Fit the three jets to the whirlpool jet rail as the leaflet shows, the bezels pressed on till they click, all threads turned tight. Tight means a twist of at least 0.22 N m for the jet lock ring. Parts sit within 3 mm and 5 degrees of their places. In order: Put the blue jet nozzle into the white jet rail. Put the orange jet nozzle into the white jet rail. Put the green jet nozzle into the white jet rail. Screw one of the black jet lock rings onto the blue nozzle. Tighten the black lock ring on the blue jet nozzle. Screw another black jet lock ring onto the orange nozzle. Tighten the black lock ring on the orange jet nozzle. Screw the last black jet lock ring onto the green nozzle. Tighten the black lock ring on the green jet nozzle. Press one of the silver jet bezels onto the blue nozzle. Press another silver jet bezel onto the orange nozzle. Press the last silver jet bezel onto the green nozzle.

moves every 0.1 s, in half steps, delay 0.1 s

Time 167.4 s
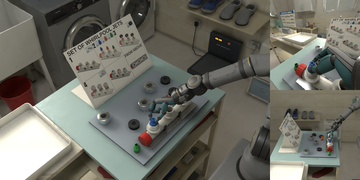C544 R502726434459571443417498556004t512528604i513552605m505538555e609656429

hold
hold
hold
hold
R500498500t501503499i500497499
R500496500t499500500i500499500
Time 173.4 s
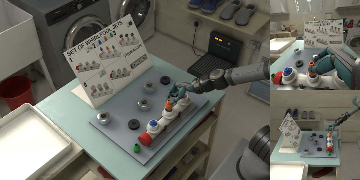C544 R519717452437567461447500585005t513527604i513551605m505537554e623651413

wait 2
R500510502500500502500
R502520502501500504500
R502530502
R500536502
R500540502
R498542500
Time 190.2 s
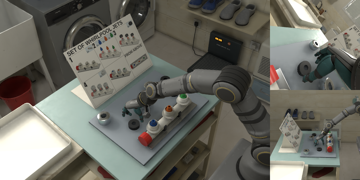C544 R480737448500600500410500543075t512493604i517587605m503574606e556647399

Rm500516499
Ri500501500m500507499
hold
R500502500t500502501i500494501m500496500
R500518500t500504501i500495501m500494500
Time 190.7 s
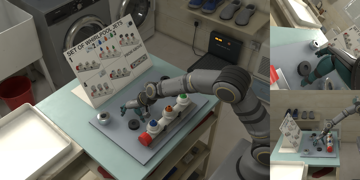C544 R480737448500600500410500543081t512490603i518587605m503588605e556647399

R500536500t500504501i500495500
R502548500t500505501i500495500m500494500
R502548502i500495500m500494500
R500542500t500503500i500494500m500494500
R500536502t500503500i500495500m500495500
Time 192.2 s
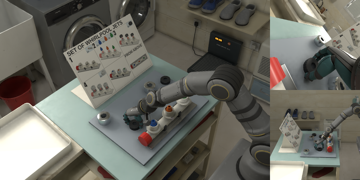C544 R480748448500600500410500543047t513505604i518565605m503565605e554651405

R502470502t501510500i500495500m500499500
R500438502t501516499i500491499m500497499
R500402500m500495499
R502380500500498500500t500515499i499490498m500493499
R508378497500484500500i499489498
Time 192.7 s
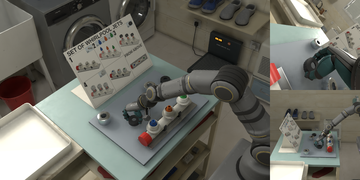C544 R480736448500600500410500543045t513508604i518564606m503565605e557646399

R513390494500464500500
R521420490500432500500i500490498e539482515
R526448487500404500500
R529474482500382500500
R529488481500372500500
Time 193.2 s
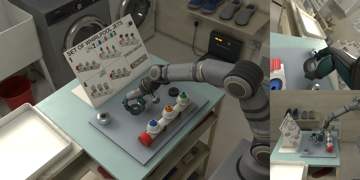C544 R483721446501600500400501508045t512507605i518563605m503564606e564642399

R531494480498370502500
R533496480498370502500
R535498479496370501500
R535498479498370500500
R535500479498370498500
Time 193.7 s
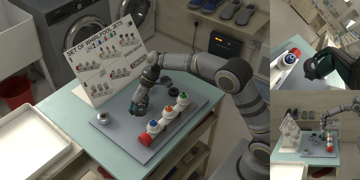C544 R489719442500600501431501428045t512507605i518563605m503564606e561649411

R535500479498370498500
R535500479498370498500
R535498479498370498500
R533500480498368498500
R533502480498370498500
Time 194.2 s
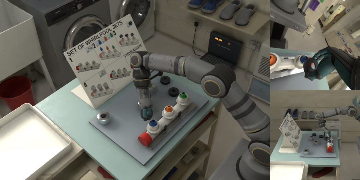C544 R497719437500600501521501402045t512507605i518563605m503564606e551661417

R527506483498380498500e466514472
R522510486500394498500
R516522489500426500500
R515534491
R511530494
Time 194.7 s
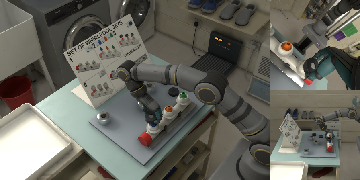C544 R501722434500600500576500435045t512507605i518563605m503564606e547662412

hold
hold
Rt502516498m501495498
hold
R500500502
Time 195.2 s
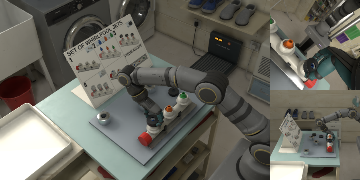C544 R502724434500600500577500437045t513507604i518563605m504564605e547661412

hold
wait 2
R504504499
R506510499
R506516499
R504518499
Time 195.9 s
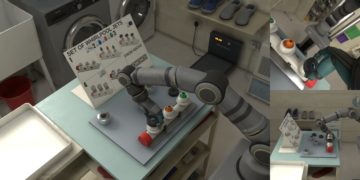C544 R502725433500600500577500437045t513507604i518564605m504564605e547661412

R502520500
R500520500
R500520500
hold
R500504502500500500500
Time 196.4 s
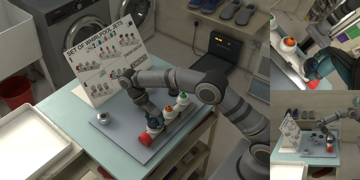C544 R502729433500600500577500437045t513507604i518564605m504565605e547662412

R500502502
hold
hold
R500502500500544500500
R500502498500588500500t500516499i499491499
R500502498500624500500
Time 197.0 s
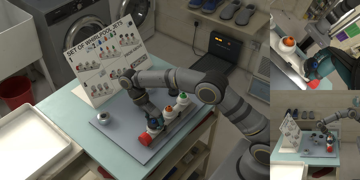C544 R502729433500600501566500424045t513507604i518564605m504565605e548661413

R498502498498640500500
R498502498498644500500
R496502499498646500500e563438478
R496502499498646500500
R494502501498646500500
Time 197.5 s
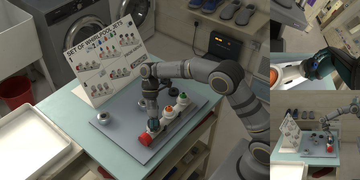C544 R502729432500600500476501403045t512507604i518563605m504565605e559651412

R494500503498646500500
R494502503500646500500
R497502505500646500500
R497502505500644500500
R499502504500636502500
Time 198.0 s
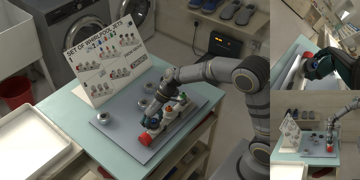C544 R501729432501600500406501467045t512507604i518563605m504564605e572639400

R499502506500628500500
R501502506500612500500
R501502506500590502500
R501502504500572502500t503515499
R501502504500562502500
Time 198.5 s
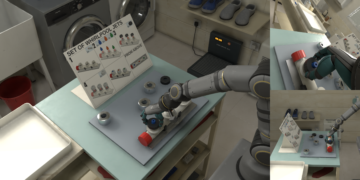C544 R500729433500600500408501540045t513508604i518564605m504565605e578636390

R498502502500558500500
R498502502500560500500e473502454
R501504504502566500500
R501502504502574500500
R501500506504582499500
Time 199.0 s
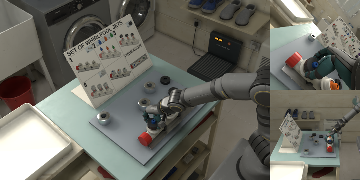C544 R500729433499600498433501574045t513508604i518565605m504566605e573636382

R501500506504600497500
R503500508504618497500
R503500506504634497500
R503500506502642498500
R505500503502644498500
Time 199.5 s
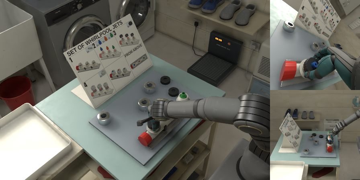C544 R501729434499600500506500600045t514507605i518564605m504565605e558646366

R504500501500644498500
R504502501500644498500
R506502499500644498500
R506502499500646498500
R504500497498644498500
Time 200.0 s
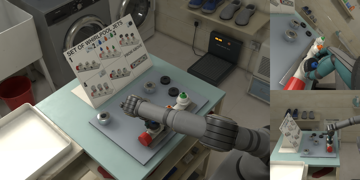C544 R502729434499600501581501558045t513507605i518564605m504565605e542659367

R504500497498644498500
R504500497498640498500
R502500498497604496500
R502500500497562496500
hold
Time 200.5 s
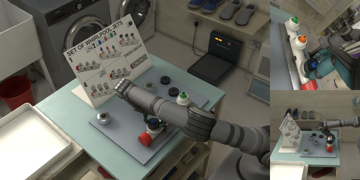C544 R502729434500600501595500470045t513508605i518564606m504565605e532671385

hold
R500500502498502500500
hold
Rt501509499i499495499m500497499
R500500502500496500500t500501500i500499500m500499500
R500500502500492500500t500499500i500501500m500501500
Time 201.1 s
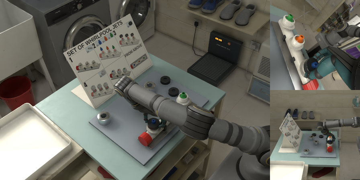C544 R502729434500600500594500467045t513507604i518565605m503566605e532672386

R500500502500486500500t500498500i500501500m500501500
R500500502500478500500t500498500i500502500m500502500
R500500502498464500500t500497500i500502500m500503500
R500500502500438500500t500497500i500508500m500506500
R498500502500404500500t500499500i500507500
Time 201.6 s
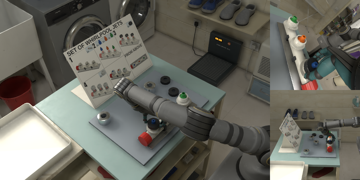C544 R502729434500600500597500478051t513505605i518567606m503568605e532671384

R496498503500376500500t500501500e533458413
R496498503500358500500
R496496503502350500500m500501500
R498498500502348500500t500501500
R498498498502348500500
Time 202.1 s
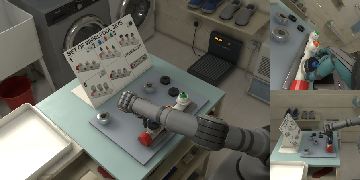C544 R501729434499600500579501562057t513504605i518574606m503573605e543659367

R497500496502348500500
R497500496502348500500
R499502496500346500500
R501502496500354500500
R503504495500372500500
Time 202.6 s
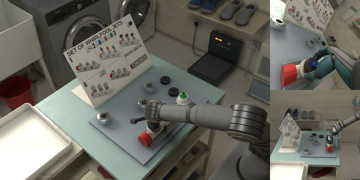C544 R501729434500600500486500599057t513505605i518574606m503574605e563642369

R503504493498388500500
R501502496498404502500
R500496500498418502500
R501492504501430504500
R501492504502440502500
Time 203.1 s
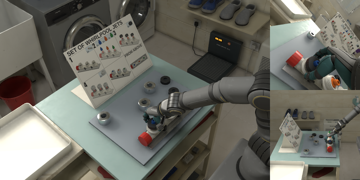C544 R501730432501600499427501568057t513505605i518574606m503574605e574636383

R503494504500442502500
R500496502500440500500
R500498500498424500500
R498496500498406502500
R498496500499386504500
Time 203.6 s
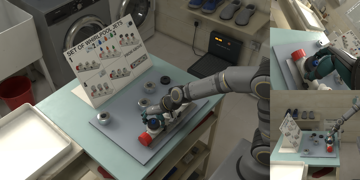C544 R502730433502600500405502532057t513505605i518574606m503574605e578636391

R498496502499368504500
R500498502499356504500
R503500504498350502500
R505500503498348500500
R507502505500348498500
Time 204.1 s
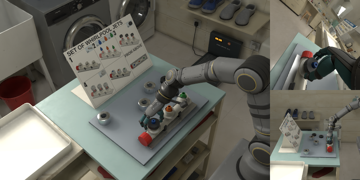C544 R501729433499600500420500440057t513505605i518574606m503574605e567643406

R507502505500348498500
R505502505500348498500
R503502506500348498500
R501502506500350498500
R501502506502370498500
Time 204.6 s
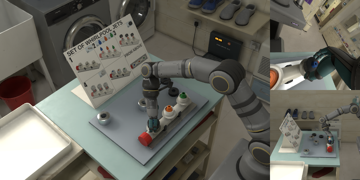C544 R502729433499600500502500400057t513505605i518574606m503574605e556655415

R501500504502414498500
hold
hold
hold
hold
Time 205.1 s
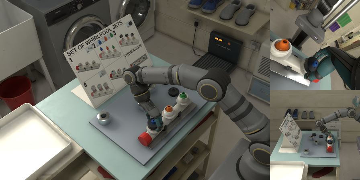C544 R502729434500600500557500418057t513505605i518574606m503574605e549662415

hold
hold
R502500500
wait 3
R502498502500502500500t500502500i500499500m500498500
R502498502500506500500t500505500i500496500m500495500
R502498502500508500500
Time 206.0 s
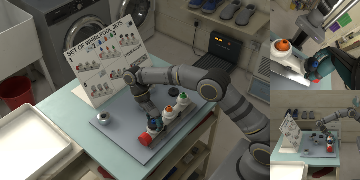C544 R502729434500600500556500417053t513506605i518573606m503572605e549662415

R502500500500510500500t500505500i500496500m500495500
R500500500500512500500t500504500i500495500m500495500
R500500500500516500500t500499500m500498500
R500500500500530500500i500495500m500501500
R502500500500550500500t500504500i499499500m500499500
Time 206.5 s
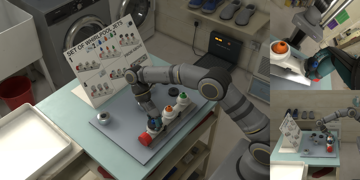C544 R502729433500600500549500413048t512508605i518567606m503568605e550661416

R502500500500584500500t501510499i499496499m500496499
R500500500500614500500t501515499i499493499m500495499
R500498500500636502500t501515499i500492499m500495499
R500498500500646502500t501515498i500491499m500494499
R500498500498650502500
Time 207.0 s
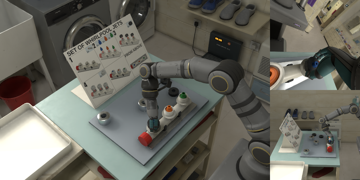C544 R502730433500600501476501403045t513510605i518567605m503568605e560651414

R500498500498650500500
R500498500498650500500
R498498500500650500500
R500498502500650500500
R500498502500646500500
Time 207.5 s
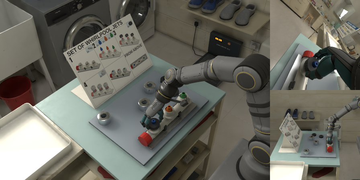C544 R501730433501600500408500462045t512510604i518566605m503567605e571641404

R500498502500620500500
R502498502502590502500
R502498502502566502500
R500500502502556500500
R500500502500552500500
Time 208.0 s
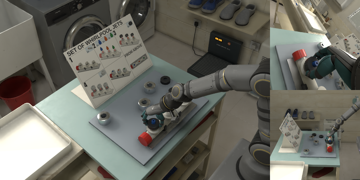C544 R501730433500600500406500533045t512511604i519568605m503569605e579636392

R500500502500550500500
R500500500500550500500
R500500502502552500500
R500498502502554498500e474504460
R501498504504554497500
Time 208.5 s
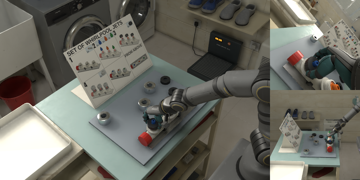C544 R501730433499600498423500564045t512512604i519568605m503569605e577635387

R501498504504558497500t503512499i498489499m501492499
R501498504504578497500
R501498506504608497500
R501498506504632497500
R501498504504644497500t499513499
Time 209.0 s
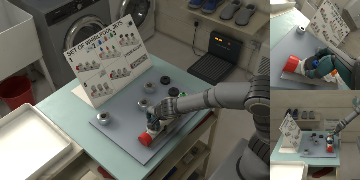C544 R501730433499600499467501594045t515511605i518568606m504568605e570637378

R500498502502648498500
R500498502502650498500
R502498500500650498500t499516498i500492499m500495499
R502500500500650498500
R502500500500648500500
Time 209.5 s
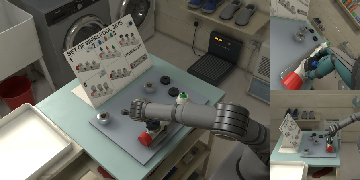C544 R501730434499600501564500577045t513509605i518566606m504567605e549651370

R504500499500648500500
R504500499498648500500
R504498499498646498500
R502498502498612498500
R502498502498566498500
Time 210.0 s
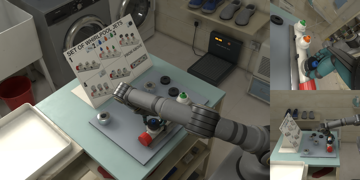C544 R502730434500600501599500486045t512510605i518566606m504567605e535667383

hold
hold
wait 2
R502498500500498500500t501509499i499495499m500496499
R502498500500494500500t500501500i500499500m500499500
R500498500500490500500t500499500i500501500m500501500
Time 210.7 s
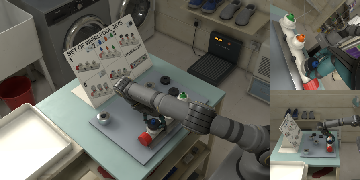C544 R502730434500600500595500468045t512509605i518567606m503568605e534669389

R500498502500484500500t500499500i500502500m500502500
R500498502500470500500t500499500i500502500m500503500
R500498502500450500500t500498500i500502500m500503500
R500500500500416500500t500496500i500505500m500504500
R500500500500386500500
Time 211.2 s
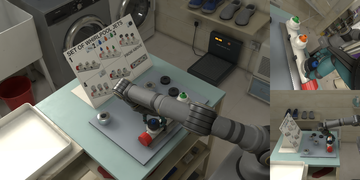C544 R502730434500600500598500482050t513507605i518569606m503571606e534668386

R500498500500364500500t500498500
R500498500500352500500i499501500
R500498500500348500500
R500498498502346500500t500501500
R500500498502348500500
